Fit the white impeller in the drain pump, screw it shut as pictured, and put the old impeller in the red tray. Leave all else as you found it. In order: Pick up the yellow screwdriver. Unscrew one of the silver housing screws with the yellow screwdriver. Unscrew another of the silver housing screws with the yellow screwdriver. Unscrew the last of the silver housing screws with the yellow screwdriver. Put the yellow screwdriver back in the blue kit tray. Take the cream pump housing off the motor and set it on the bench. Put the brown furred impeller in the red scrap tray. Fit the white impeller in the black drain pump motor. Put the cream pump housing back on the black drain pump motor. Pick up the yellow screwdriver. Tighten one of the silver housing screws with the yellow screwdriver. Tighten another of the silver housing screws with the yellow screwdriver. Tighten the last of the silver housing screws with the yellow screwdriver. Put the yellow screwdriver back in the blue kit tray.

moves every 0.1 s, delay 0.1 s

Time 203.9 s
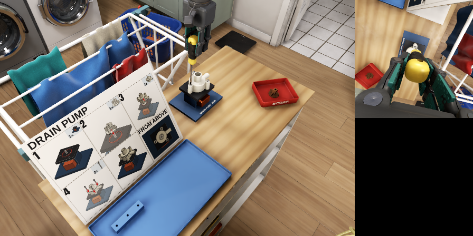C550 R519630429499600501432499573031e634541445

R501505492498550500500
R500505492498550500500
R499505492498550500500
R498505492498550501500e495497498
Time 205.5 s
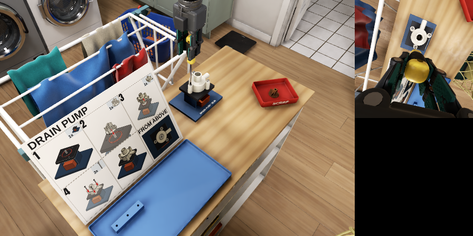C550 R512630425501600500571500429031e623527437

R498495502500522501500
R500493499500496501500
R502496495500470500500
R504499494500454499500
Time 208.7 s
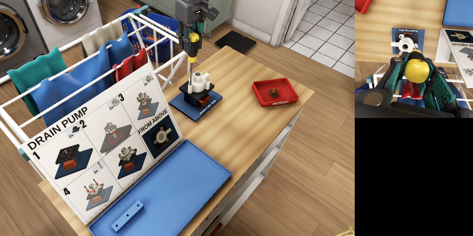C550 R514628431500600500418500443031e631546444

hold
R500505499
R500509499500501500500
R500507499500507500500
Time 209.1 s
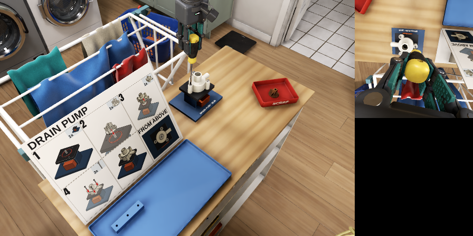C550 R514630431500600500418500443031e631546444

R501505499500515500500
R503505500500527501500
R506505500499538501500e506502502
R507505500499545501500e507501502
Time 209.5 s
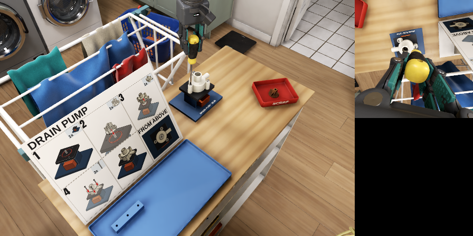C550 R515630431500600501404500471031e631545444

R507505498499549500500e505498501
R506505497499550500500e505498501
R506505495499550500500
R505505494499550500500
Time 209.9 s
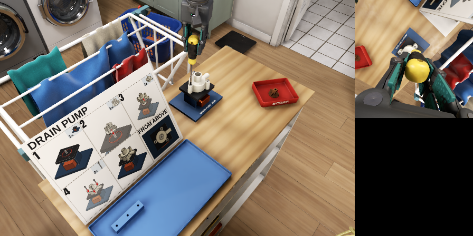C550 R518630430500600501409499542031e634544445

R504505494499550500500
R503505493498550500500
R502505492498550500500
R500505492498551500500
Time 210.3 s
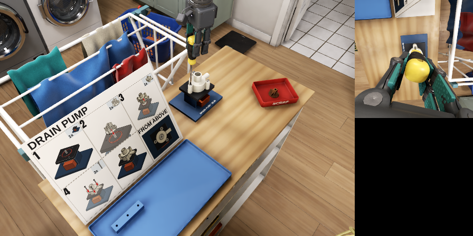C550 R519630428499600501464498593031e635540444

R499505492498551500500e497499499
R497505492498550500500
R497505493498550500500
R496505494498550501500
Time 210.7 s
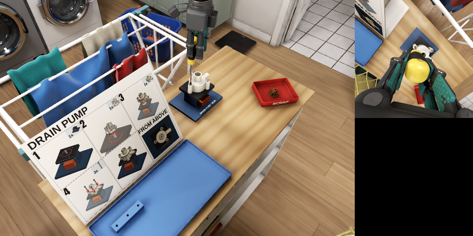C550 R519630425500600502539498592031e633537443

R495505494498550501500
R493504495498550501500
R492504496498550501500
R492504498498551501500e493498497
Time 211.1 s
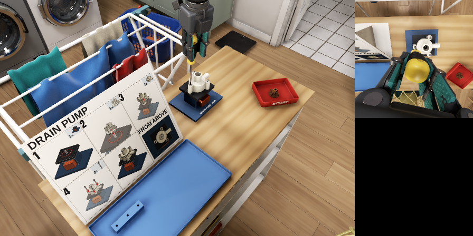C550 R516630423501600502592499540031e629533441

R493504500498552502500
R493504501498552502500
R493504502499552502500
R494503503499553502500
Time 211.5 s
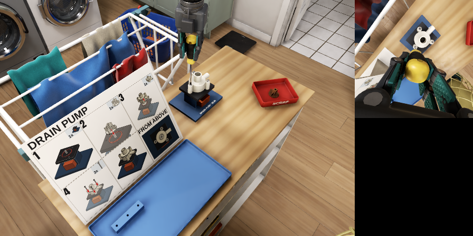C550 R513630424501600501593499463031e625530439

R495501504499553502500
R496499504500544501500
R498495502500523501500
R500493499500499501500e505500502
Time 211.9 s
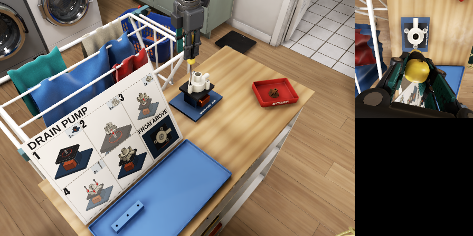C550 R512630426501600501549500413031e622526436

R502495496500473501500e506507505
R504499495500455500500e507510506
R505500495500449499500e507511506
R505500494500448499500
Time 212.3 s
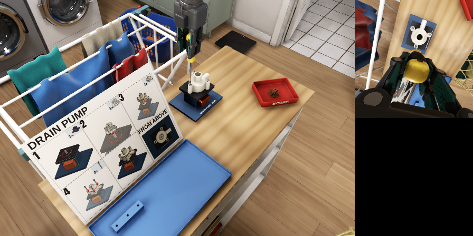C550 R513628424500600501583501444031e624527438

R506500496500448500500
R507499498500448500500
R507500499500449499500
R507500501500450499500
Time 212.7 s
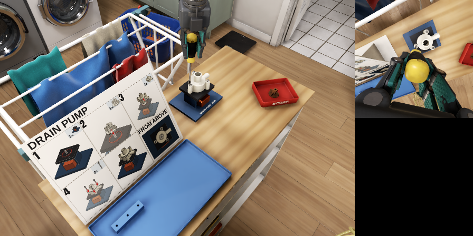C550 R515628423499600500598500520031e628531440

R506500502500451499500e510511506
R505499503500450500500
R505500504500451500500
R505500504500451500500
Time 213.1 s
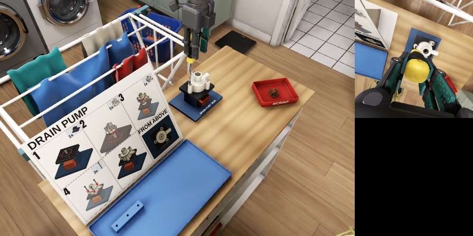C550 R518628424500600500557500582031e632536443

R503500505500450499500
R501500506500451499500
R500500506500452500500e504510503
R500499506500453500500e504510503
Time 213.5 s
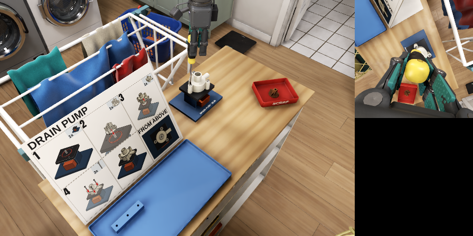C550 R519628427500600500485500599031e634538444

R499500506500453500500e501508502
R496499505500452500500e499506501
R495500504500451500500e496505500
R494500503501451500500e497505500
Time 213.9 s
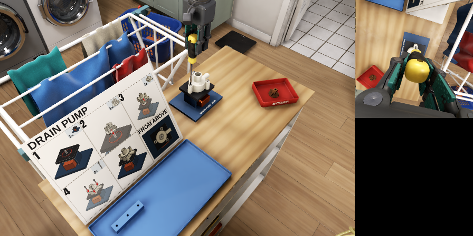C550 R518629430500600499422500563031e635542445

R494499503501451500500e496506500
R494499502500450500500e495507500
R493500500500450500500e495506500
R493500499500450500500e495506500
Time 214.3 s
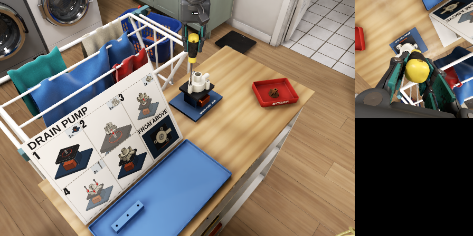C550 R516629431500600500400500492031e633545445

R494500499501455500500
R497500498501474500500
R499499498500492500500
hold
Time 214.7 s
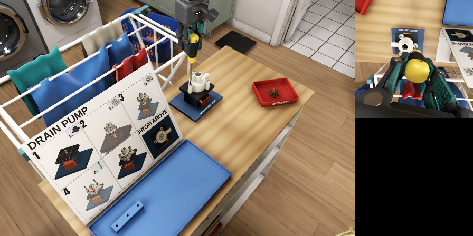C550 R514629431500600500417500444031e631546445

hold
R500505499
R500509499
R500507500500506500500
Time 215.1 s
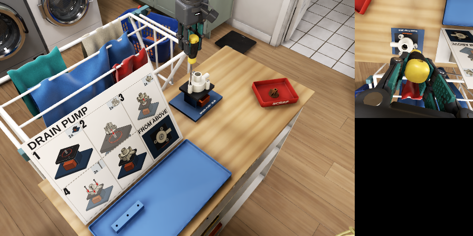C550 R514630431500600500417500444031e631547445

R501505500500514500500
R503505500500527500500
R505505500499539500500
R507505499499546501500
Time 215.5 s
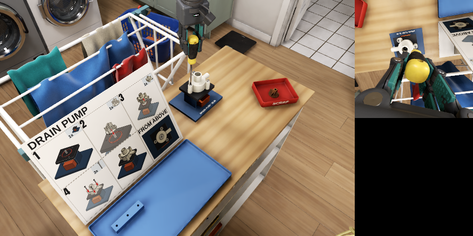C550 R514630431500600501404501471031e631546445

R508505498499549501500e508501502
R507505497499550500500
R506505496499550499500
R505505495499550499500
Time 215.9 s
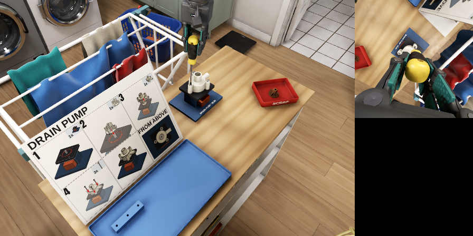C550 R517630430499600501410499543031e634545445

R504505494499549499500
R503505493498548500500
R502505492498548500500
R501505492498549499500e497499499
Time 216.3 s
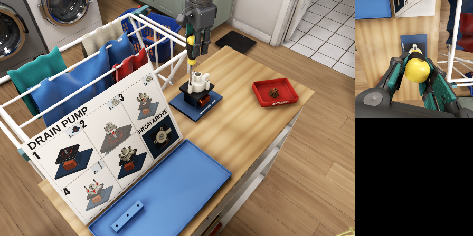C550 R519630428499600501462498593031e635541445

R500504492498549499500
R499504492497549500500
R498504493497550500500
R496504493497550500500
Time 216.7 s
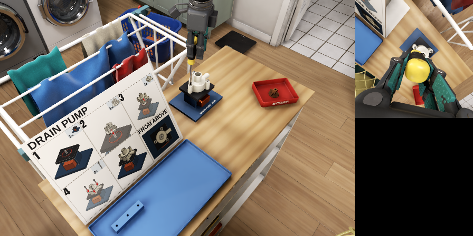C550 R519630425499600502535498594031e633538444

R494504493497551500500
R493504494498551501500e493499498
R493504496498550501500e494499498
R493504498498550502500e493496497
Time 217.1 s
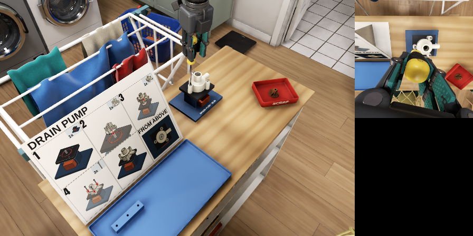C550 R516630423501600502590498543031e629535442

R493504499498552502500e494496497
R493504500498553502500
R493504502499553502500
R493504503499550502500
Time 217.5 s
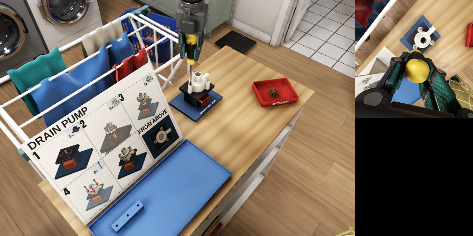C550 R514630423501600502595500467031e625531440

R495504503499543502500
R497504503499533502500
R498504503499524501500
R499504501499515501500
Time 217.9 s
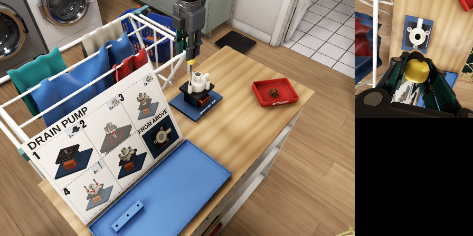C550 R512630425501600501563500422031e623528438

R499504500499508501500
R500504500
hold
hold
R500498500
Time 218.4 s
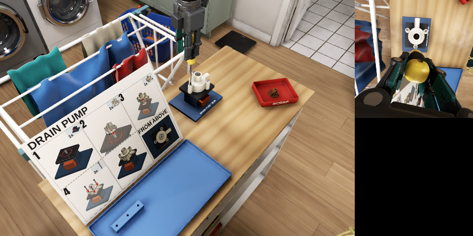C550 R512630425501600501557500417031e622527437

R500493499499498501500
R501492497499479500500e506505504
R502493495500459500500
R503498496500451500500
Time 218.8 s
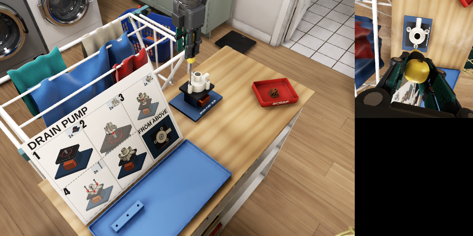C550 R512628425500600500567500426031e624528438

R502498499500450500500
R503499502500450500500
R504499503500450500500
R504499505500450500500e507511505
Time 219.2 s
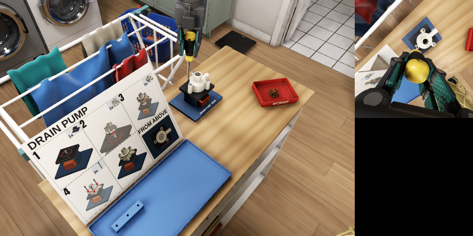C550 R513628425500600500600500493031e627532440

R503498508501451500500e507511505
R502498510501452500500e507511505
R503499511500452499500
R504499513500452499500
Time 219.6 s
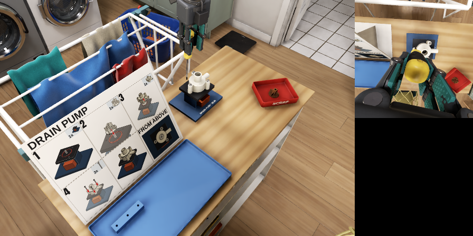C550 R515627428499600500578501563031e630536442

R503499514500453500500
R503499514500454500500
R503499514501454500500
R503499514501454500500
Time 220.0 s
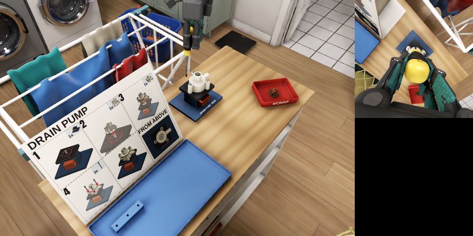C550 R516627434500600499516501599031e633540444

R503499514500454500500e505509503
R503499514500453500500e504510503
R503500513500452499500e505510503
R501499512501452500500
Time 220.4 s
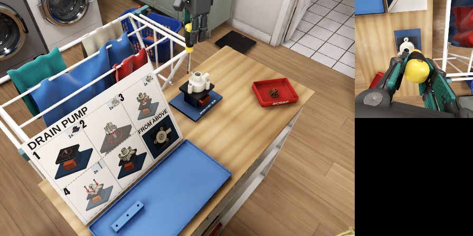C550 R517627441500600499447500585031e635543445

R501500510500453500500
R500499507500452499500
R500499506500452500500
R499500504500452500500
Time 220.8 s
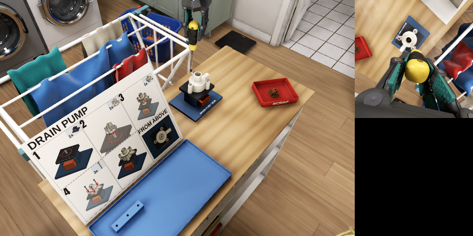C550 R518627446500600500404500527031e636546446

R498500502500451500500
R497500500501450500500
R497500498501450500500e498508501
R496500496500451499500
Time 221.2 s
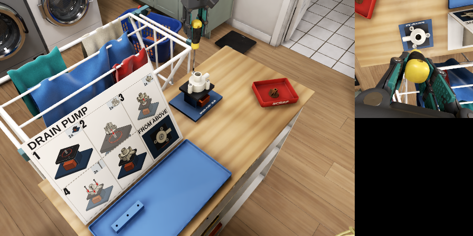C550 R517627447500600500411500454031e636547446

R497500497500467499500
R499500499500488500500
R500500499
R500499499500500500500
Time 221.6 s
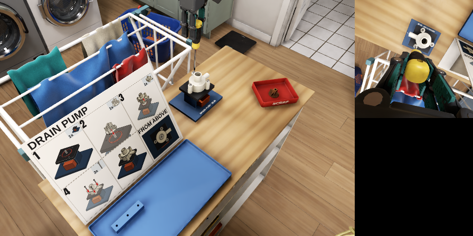C550 R516627446501600500443500418031e635549446

hold
R499500499
R499501499
R500506500
